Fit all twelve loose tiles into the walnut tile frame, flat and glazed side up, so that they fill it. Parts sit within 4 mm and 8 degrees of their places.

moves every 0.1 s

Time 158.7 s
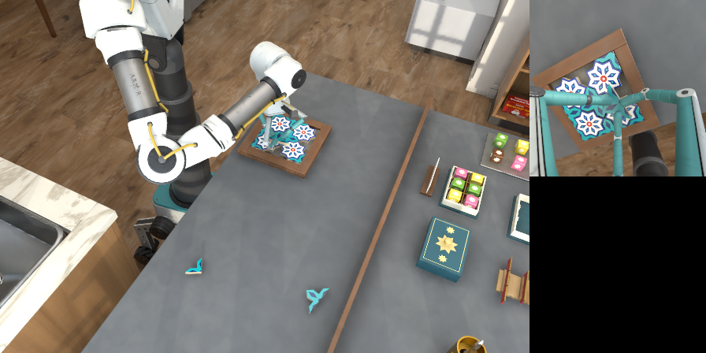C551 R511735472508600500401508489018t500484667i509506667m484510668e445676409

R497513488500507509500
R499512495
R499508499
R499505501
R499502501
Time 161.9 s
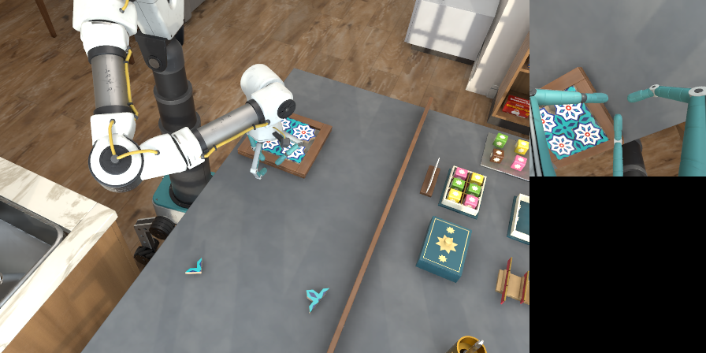C551 R503733444506600498401506490037t500475668i521513668m478513668e429664396

R457494417498494502500
R450496419498494501500
R443497425498494501500
R440499429497494501500
R443500430493493498500
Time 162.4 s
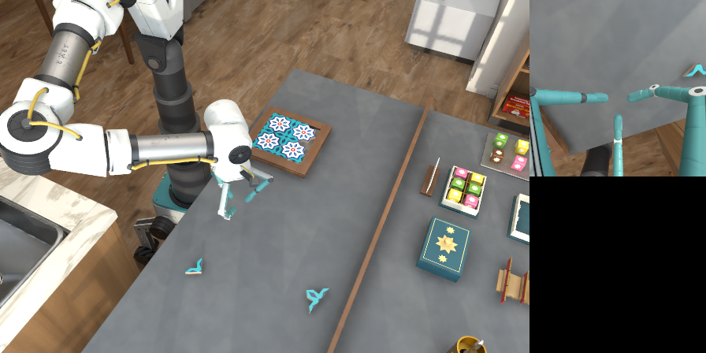C551 R482733413505600496402504481037t500475668i521513668m478513668e403634385

R448503429488494496500
R454505430486494496500
R459508434489494498500
R466511440499495503500
R473513448509496507500
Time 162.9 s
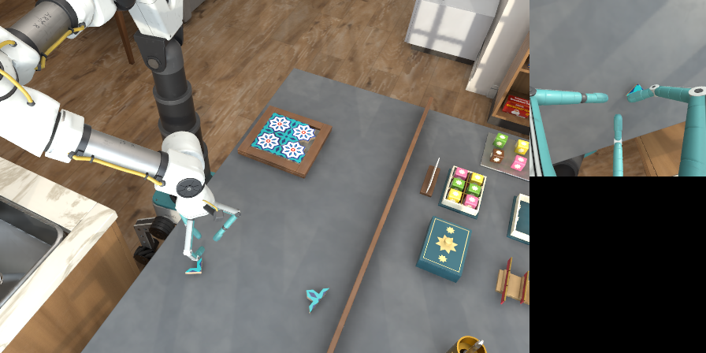C551 R464736386507599485404503473037t500475668i521513668m478513668e393606386

R482517460514497508500
R489519472514498506500
R494519485
R497515493
R499510499
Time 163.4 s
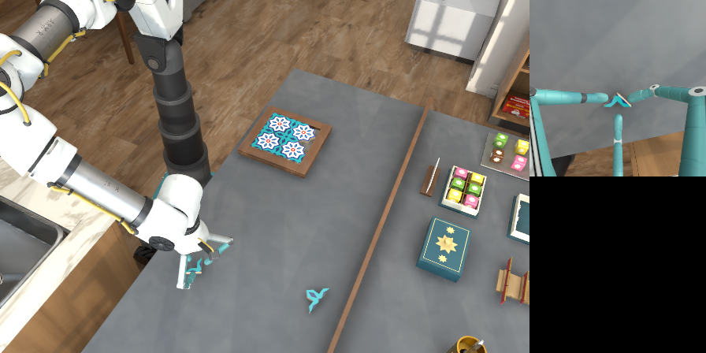C551 R460743377501600500404500471037t500475668i521513668m478513668e394610385

R500506501
R500503502500500500500
hold
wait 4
R500498502
R500497502
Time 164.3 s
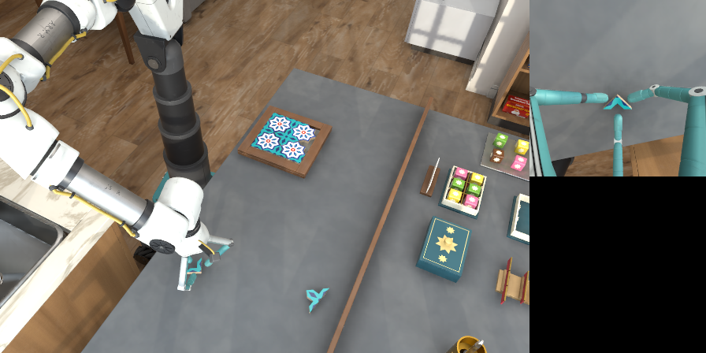C551 R460745377500600500404500471037t500475668i521513668m478513668e394611385

hold
hold
hold
hold
R500502501t500505500i496497500m504497500
R499506501
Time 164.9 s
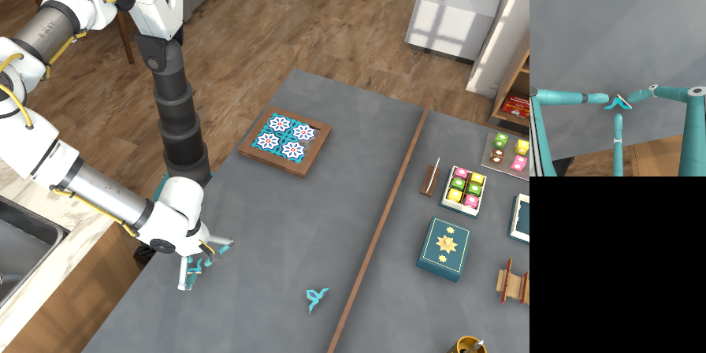C551 R460745377501600500404501471032t500478668i519511668m480511668e394611385

R499507502t500505500i496497500m505497500
R499506502t500505500i496498500m505497500
Rt500505500i496498500m505497500
Rt500505500i496498500m505497500
Rt500505500i496498500m505497500
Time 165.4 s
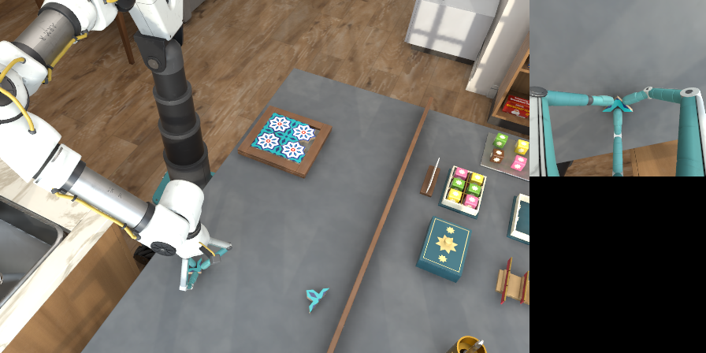C551 R460747377501600500404500471015t500487668i513507667m488507668e394613385

Rt500505500i496498500m505497500
Rt500505500i496498500m505497500
Rt500501499i499499499m502499498
Rt500503497i496497497m504497496
R500500501t500502498i497498497m504498497
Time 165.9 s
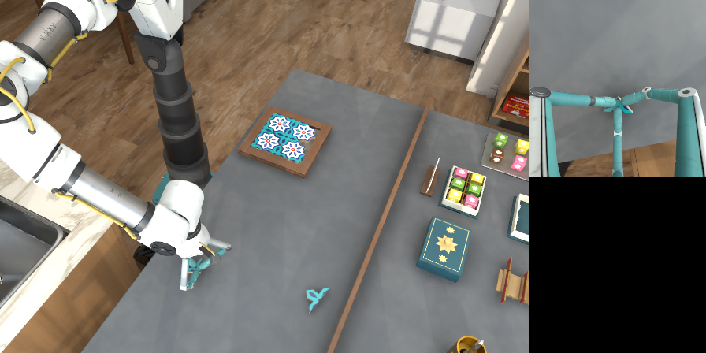C551 R460747377501600500404501471011t500490667i511506667m490506668e394613385

Rt500501499m503498498
Ri497499499
hold
R500497502
R500494502
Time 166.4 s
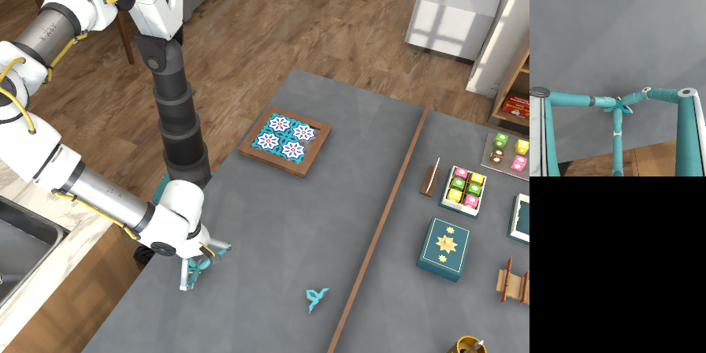C551 R460747377501600500404501471011t500489667i511506667m490505668e394613385

R500489502
R500484502
R502479503498500500500
R505476505495499499500
R511477509492497497500
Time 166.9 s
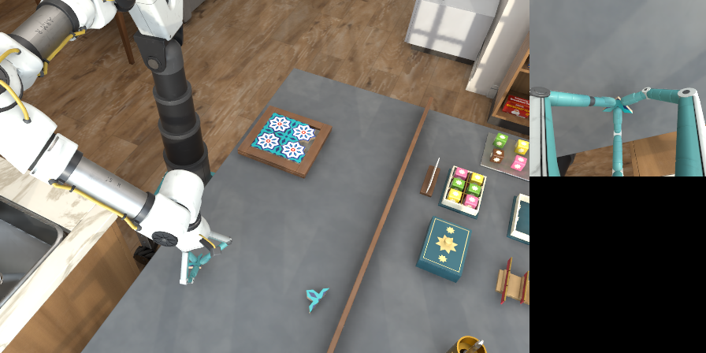C551 R461740378501600497404500471011t500489667i511506667m490505668e394609385

R517479513488494495500
R525483519486492493500
R534485525484490491500
R545487532484487490500
R554488539485485490500
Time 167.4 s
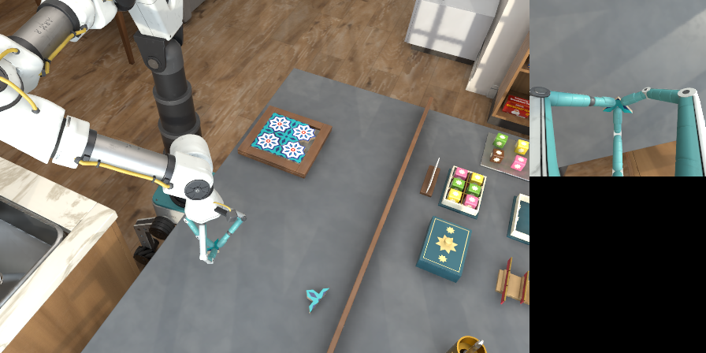C551 R474734385513597479409503458011t500489667i511506667m490505668e394610385

R563488548489483491500
R568489557494481493500
R570491566498480496500
R568492574500479497500
R564494581501479498500e549574515
